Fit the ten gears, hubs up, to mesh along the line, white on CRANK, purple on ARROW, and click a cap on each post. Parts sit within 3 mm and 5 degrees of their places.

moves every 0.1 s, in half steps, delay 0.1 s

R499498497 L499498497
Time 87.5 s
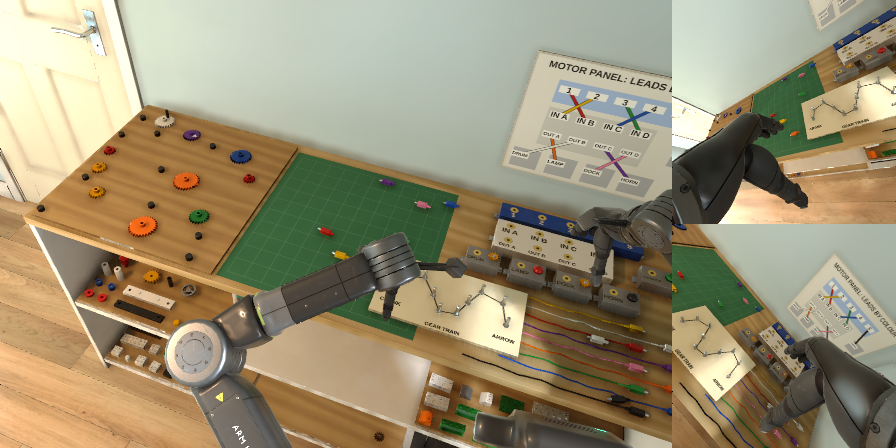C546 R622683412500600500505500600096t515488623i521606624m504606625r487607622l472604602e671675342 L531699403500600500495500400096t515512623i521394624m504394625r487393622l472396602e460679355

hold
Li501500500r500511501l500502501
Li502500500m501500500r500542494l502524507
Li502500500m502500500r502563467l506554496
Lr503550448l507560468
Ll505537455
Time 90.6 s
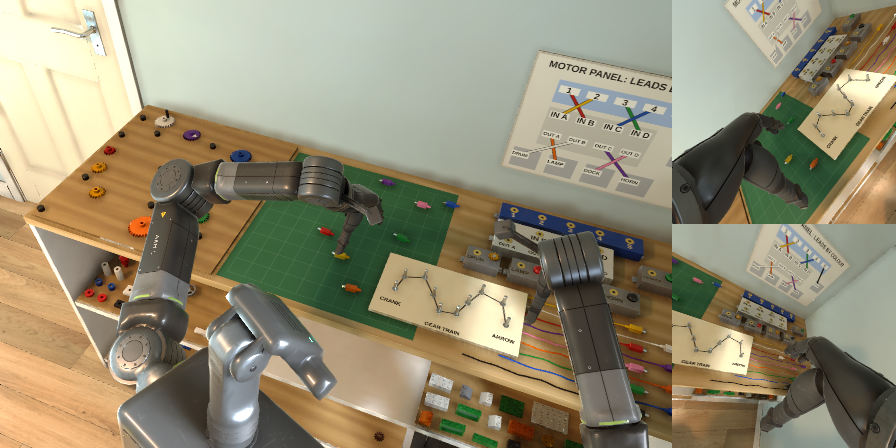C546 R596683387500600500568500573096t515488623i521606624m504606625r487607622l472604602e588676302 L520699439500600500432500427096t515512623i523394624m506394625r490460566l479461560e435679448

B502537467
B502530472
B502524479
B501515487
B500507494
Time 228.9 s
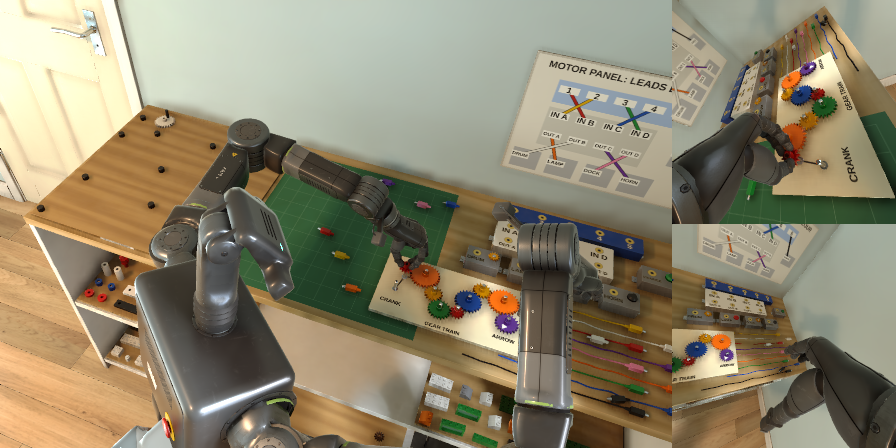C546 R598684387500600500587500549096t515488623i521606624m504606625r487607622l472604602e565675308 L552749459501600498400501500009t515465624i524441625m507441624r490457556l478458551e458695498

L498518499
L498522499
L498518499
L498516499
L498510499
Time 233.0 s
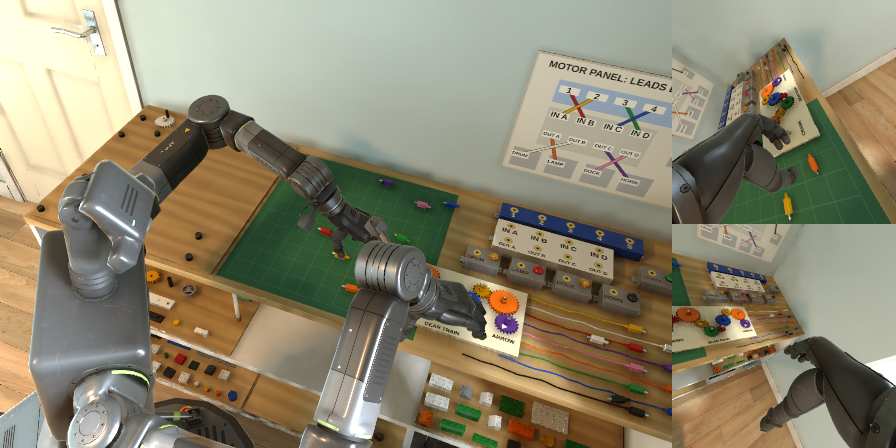C546 R545683371500600500596500527096t515488623i521606624m504606625r487607622l472604602e493676302 L518734451500600500403500524036t515479624i523427625m506428625r490460566l479461559e437687510

hold
hold
hold
hold
hold
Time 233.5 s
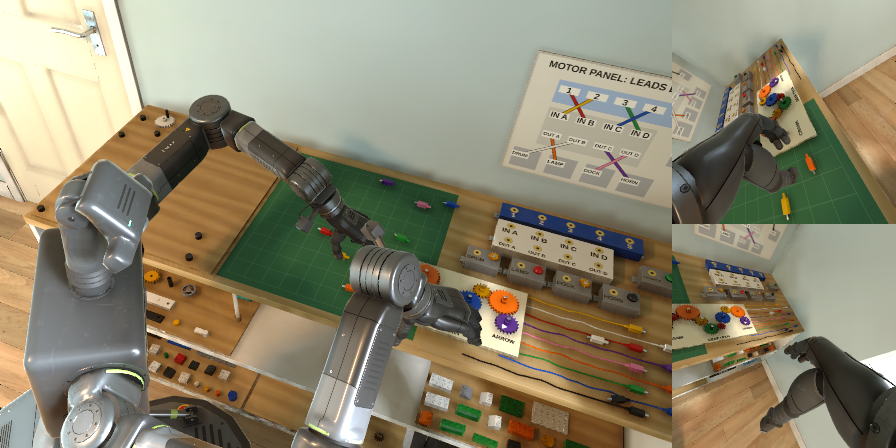C546 R545684369499600500597501526096t515488623i521606624m504606625r487607622l472604602e493676301 L518734450500600500403500524036t515479624i523427625m506428625r490460566l479461559e437687510

hold
hold
hold
L494498513
L487498528500496500500
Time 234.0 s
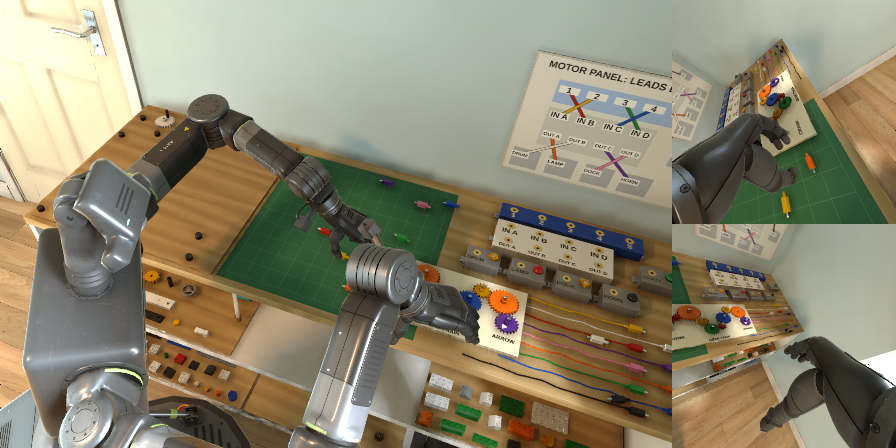C546 R544684370500600500597500526096t515488623i521606624m504606625r487607622l472604602e493676301 L518734450500600500403500524036t515479624i523427625m506428625r490460566l479461559e436687511

R496496500 L478498557500488500500
L470500581500480500500
L464500602500472500500
L460502612500466500500e420510537
L457502617500462500500e421510531
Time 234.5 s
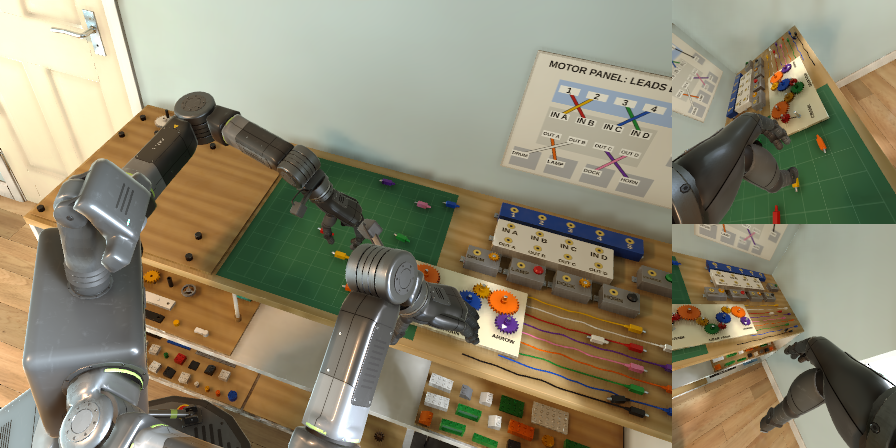C546 R544683370500600500597500526096t515488623i521606624m504606625r487607622l472604602e493676301 L512734468500600500400500509036t515479624i523427625m506428625r490460566l479461559e422690518

L457502613500460500500e425510526
L457500610500460500500e431514520
L458500604502458501500e438512515
L457500598502458501500e443510511
L456502595502458501500e447510509
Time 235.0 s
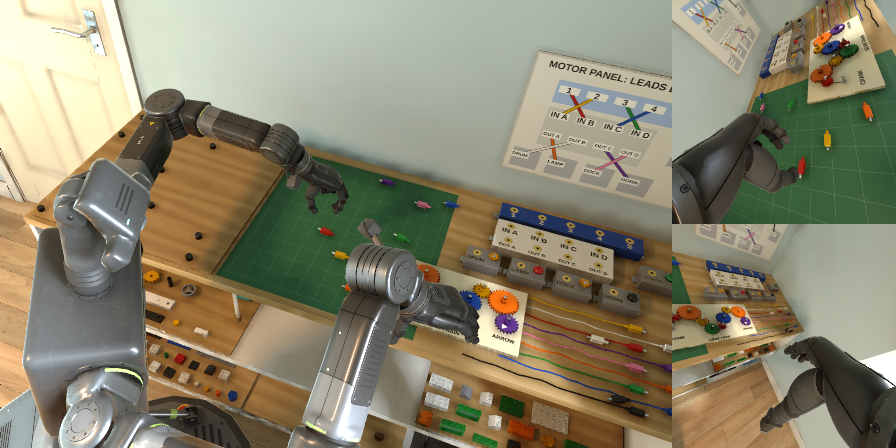C546 R544683370500600500597500526096t515488623i521606624m504606625r487607622l472604602e493675301 L501735495500600500403500475036t515479624i523427625m506428625r490460566l479461559e404693523

L457500591501460498500e452512505
R498498499 L456500588501460498500e455512504
L456500585500458500500
L453502582502458501500
L454500580502460501500
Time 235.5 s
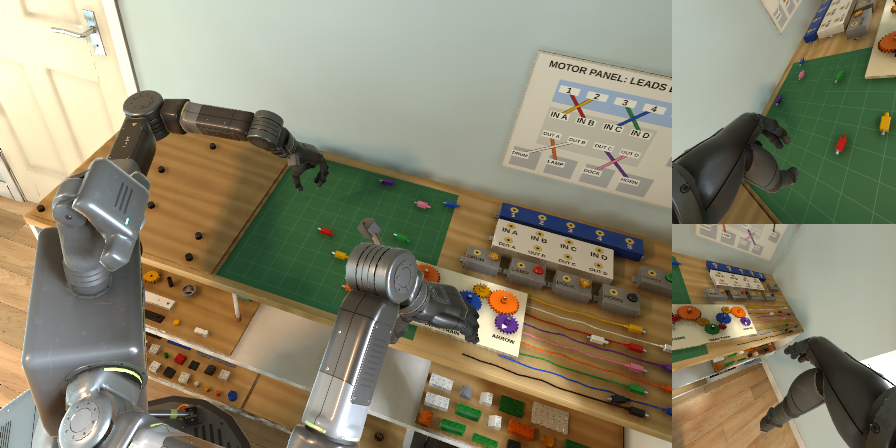C546 R544683370500600500597500526096t515488623i521606624m504606625r487607622l472604602e493675301 L491736517500600499418500443036t515479624i523427625m506428625r490460566l479461559e393696524

L451500578502460501500
L449500577500458500500
L448500576500458500500
L447500573500458500500
L445500572502458501500
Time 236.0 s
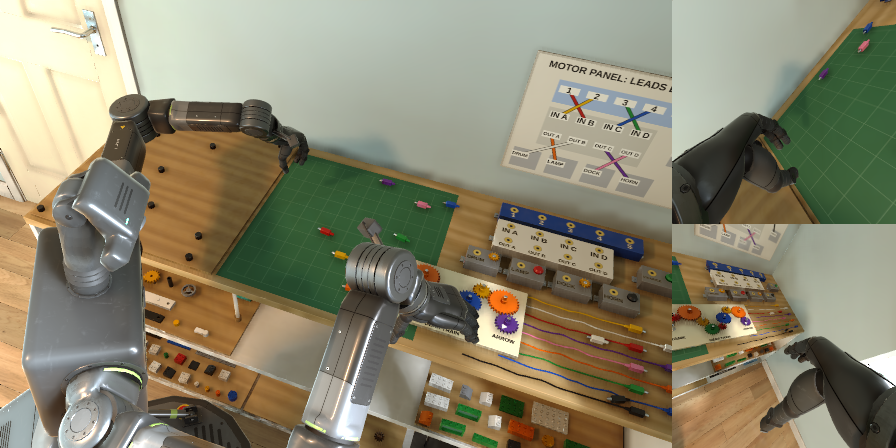C546 R544683370500600500597500526096t515488623i521606624m504606625r487607622l472604602e493675301 L478737537500600500442500419036t515479624i523427625m506428625r490460566l479461559e384698524

L446498567502460501500
L442498565502460501500
L439500566500460500500
L438500565500458500500
L436500564500458500500
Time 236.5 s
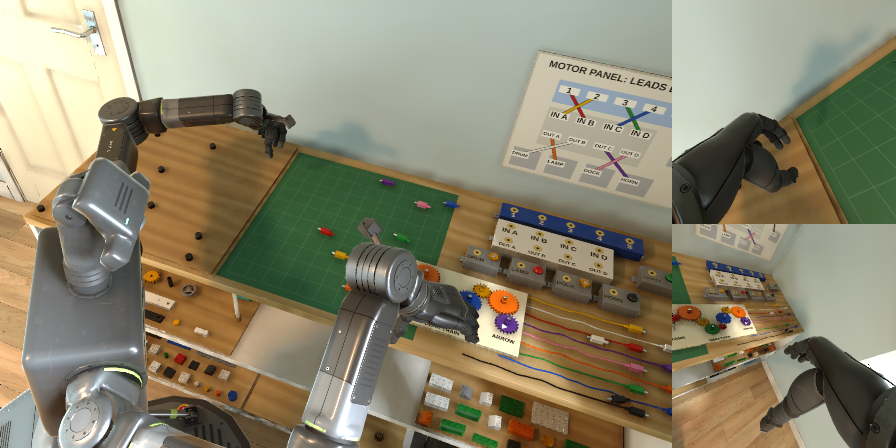C546 R544683370500600500597500526096t515488623i521606624m504606625r487607622l472604602e493675301 L464737554500600500473500404036t515479624i523427625m506428625r490460566l479461559e378700523

L433500562502458501500
L431500561502460501500
L430500558502460501500
L427498556500460500500
L424500556500458500500
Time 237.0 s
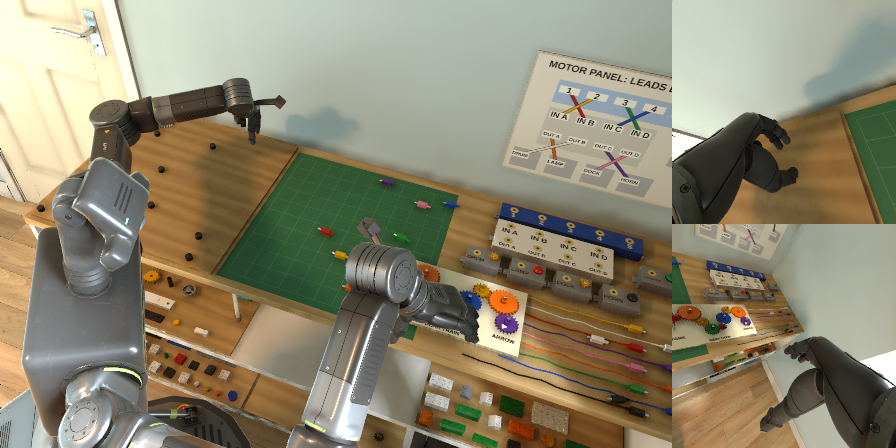C546 R544683370500600500597500526096t515488623i521606624m504606625r487607622l472604602e493676301 L448738569500600500508500400036t515479624i523427625m506428625r490460566l479461559e374701522

L422500557500458500500
L418500555502458501500
L414500554502460501500e486508496
L412500553502460501500e488510497
L408500556500460500500e490508496
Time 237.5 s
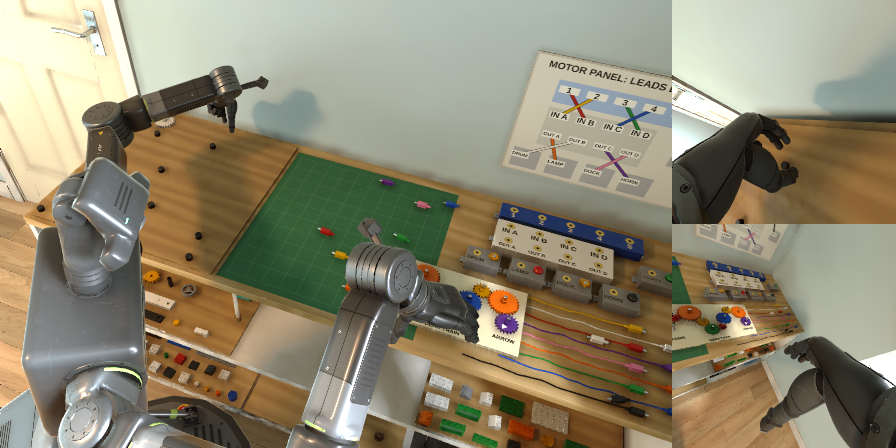C546 R544684370500600500597500526096t515488623i521606624m504606625r487607622l472604602e493676302 L428739583500600500542500409036t515479624i523427625m506428625r490460566l479461559e370702521

L404498555500458500500e491504499
L398498556502458501500e493502500
L394500556502460501500e497500501
L391500557502462501500
L389502555502464501500
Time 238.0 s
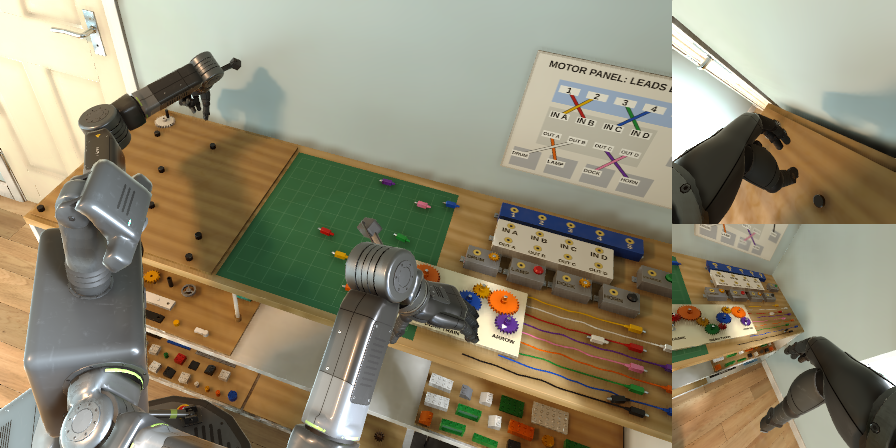C546 R544683370500600500597500526096t515488623i521606624m504606625r487607622l472604602e493676302 L404739597500600499570500429036t515479624i523427625m506428625r490460566l479461559e369703521

L391506552502470501500
L396512548502478501500
L413524540501488498500
L434534529
L460538518502500501500
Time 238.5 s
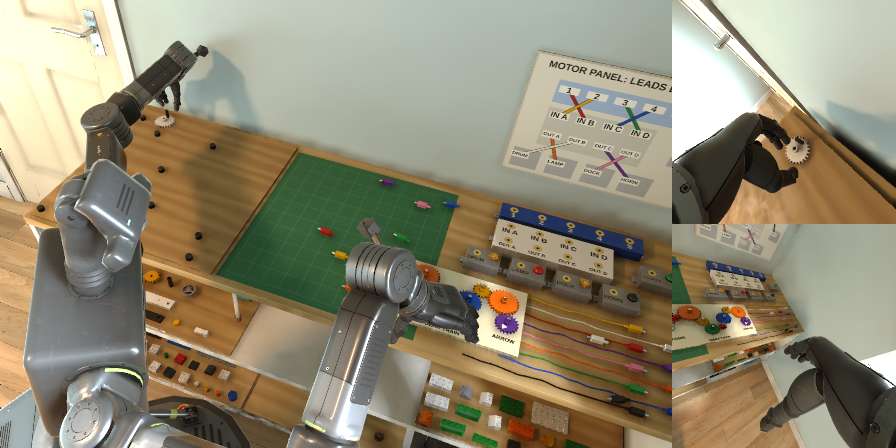C546 R544683370500600500597500526096t515488623i521606624m504606625r487607622l472604602e493676302 L379743609501600499583499444036t515479624i523427625m506428625r490460566l479461559e370702521

L477536509
L491528504
L496522500
L499514497
L499510497
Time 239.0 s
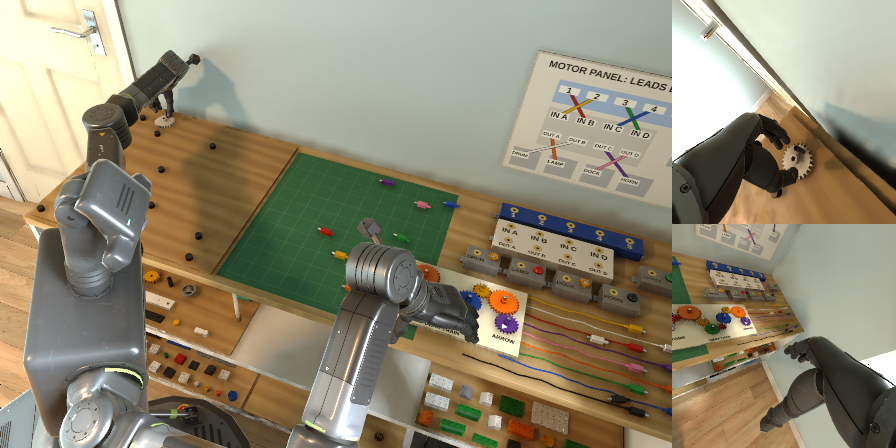C546 R544683370500600500597500526096t515488623i521606624m504606625r487607622l472604602e493676302 L375752611500600500583500444036t515479624i523427625m506428625r490460566l479461559e370703521

hold
hold
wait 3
L500496496
hold
hold
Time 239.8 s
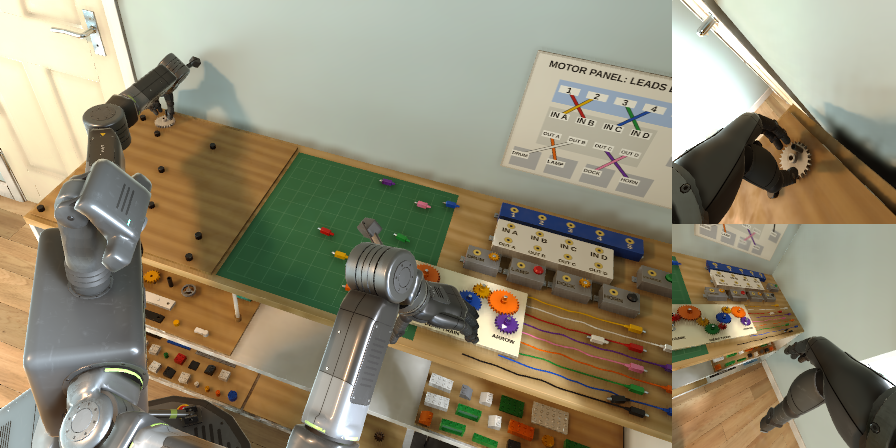C546 R544683370500600500597500526096t515488623i521606624m504606625r487607622l472604602e493676302 L375753611500600500583500444036t515479624i523427625m506428625r490460566l479461559e370703521

hold
L498508496t500497500i500502500m500502500
L496518495t500491500i500507500m500508500
L496522495t500488500i500511500m500511500
L498516496t500488500i500511500m500511500
Lt500497500i500504500m500501500
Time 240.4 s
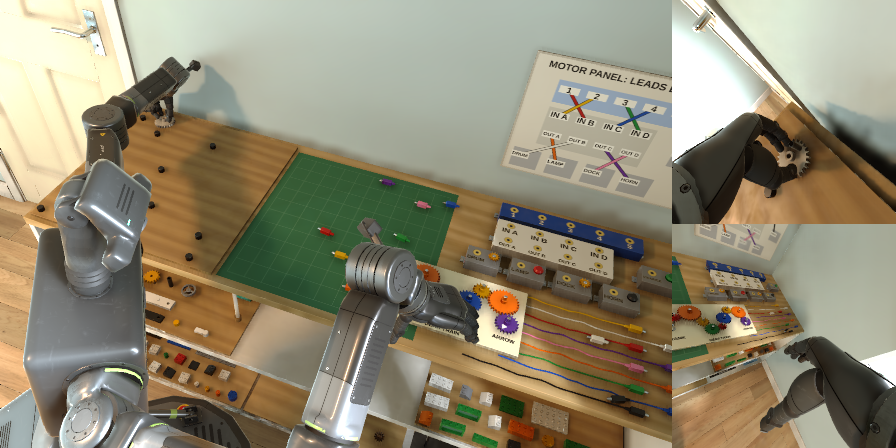C546 R544683370500600500597500526096t515488623i521606624m504606625r487607622l472604602e493676302 L375756610500600500583500444018t515469624i523436625m506437625r490460566l479461559e369703521

Lt501495498i500502499m500502499r500500499l500500499
Lt501493498i500503499m500503499r500500497l500500497
L500502500
Lr500500497l501500497
Lt500494498i499503499m500503499r500500497
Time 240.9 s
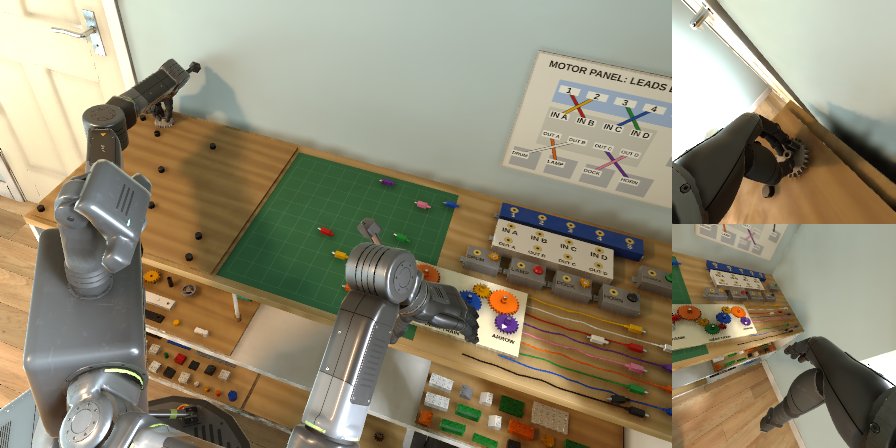C546 R544683370500600500597500526096t515488623i521606624m504606625r487607622l472604602e493676302 L375757610500600500583500444009t515464624i524440625m506441625r490460563l479460557e369703521

Ll501499498
Lr500500497l500500498
Ll500500498
L499494497t501494499r500499497l500500498
L499480497
L504456493500504500500
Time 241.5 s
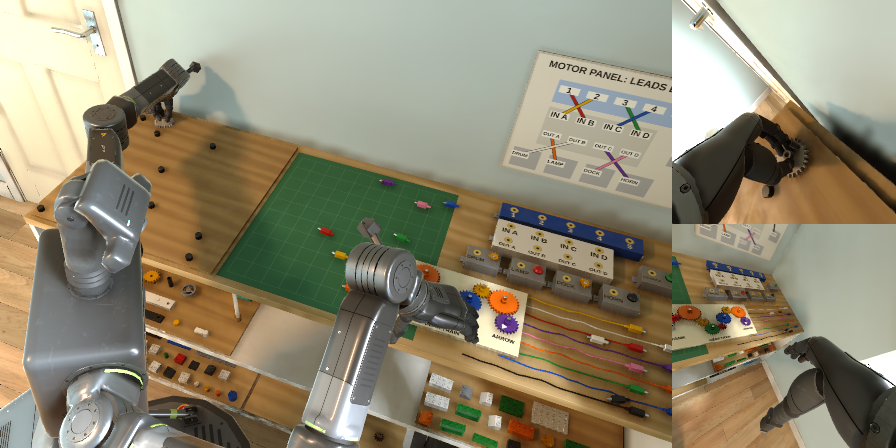C546 R544683370500600500597500526096t515488623i521606624m504606625r487607622l472604602e493676302 L375756610500600500583500444009t515464624i523440625m506441625r490460558l479460553e369703521

L517426485500512500500t501494498r500499499l500499499
L536416469500520500500
L561428451500526500500
L584452435500532500500m500503499r500499499l500499499
L595476428500536500500
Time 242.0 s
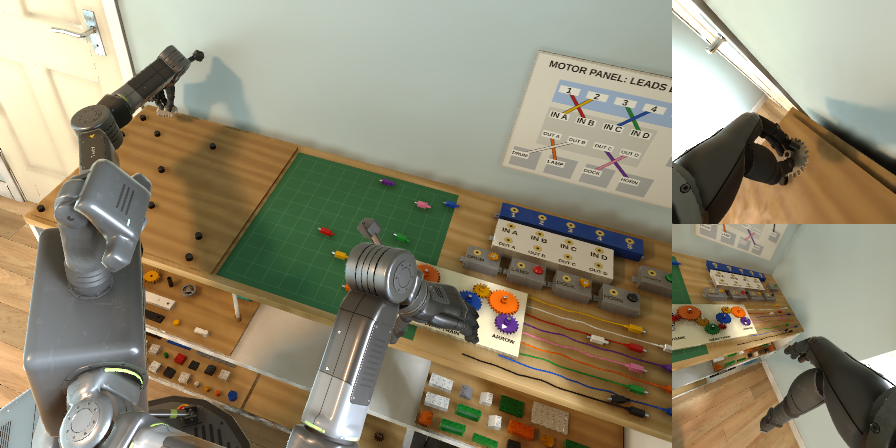C546 R544683370500600500597500526096t515488623i521606624m504606625r487607622l472604602e493676302 L384741604500600500574500433009t515464624i523439625m506441625r490459557l478459552e362703518

L600492424500538500500
L601500422498540499500e486510496
L601500422498542499500
L597498424498542499500
L592500426498542499500
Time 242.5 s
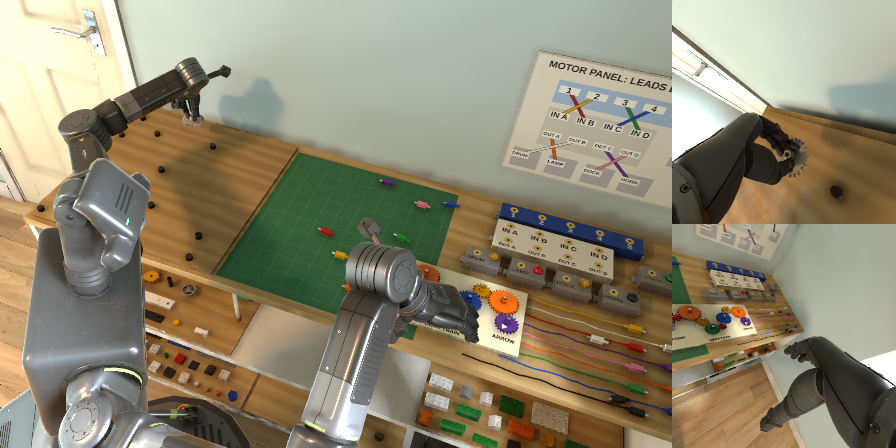C546 R544683370500600500596500526096t515488623i521606624m504606625r487607622l472604602e493676301 L408740586500600501548501412009t515464624i523439625m506441625r490458556l478458551e358704516

L588498428498542499500
L588498428498542499500
L585498429500542500500
L584498430500542500500
L580496433498542499500
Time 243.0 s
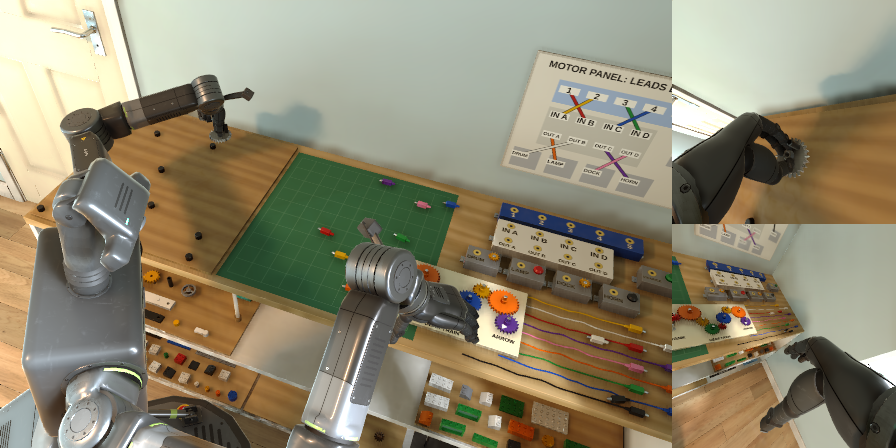C546 R544683370500600500597500526096t515488623i521606624m504606625r487607622l472604602e493676302 L430740569500600501514501401009t515464624i523439625m506441625r490458556l478458551e360703518

L578496433498542499500
L576496432498542499500
L576498432500542500500
L574498431500540500500
L574498431500540500500
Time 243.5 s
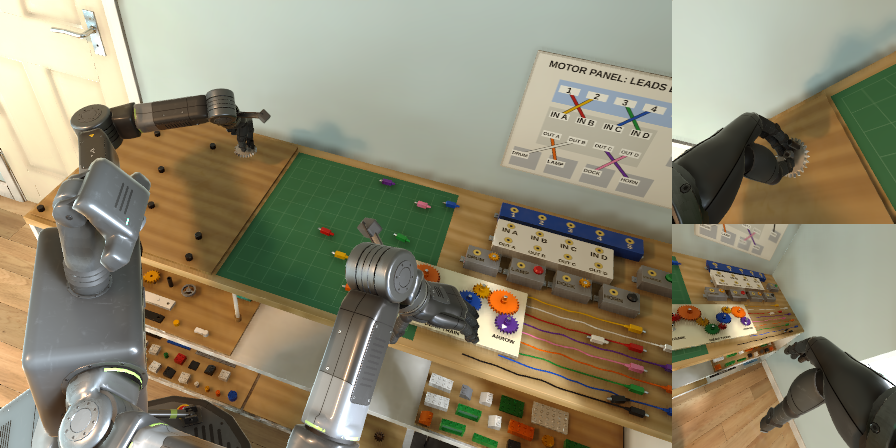C546 R544683370500600500597500526096t515488623i521606624m504606625r487607622l472604602e493676302 L450740553499600500479500402009t515464624i523439625m506441625r490458556l478458551e367702520

L573496430500542500500
L572496432499542497500
L571496429499542497500
L571496429500542500500
L570496426500542500500
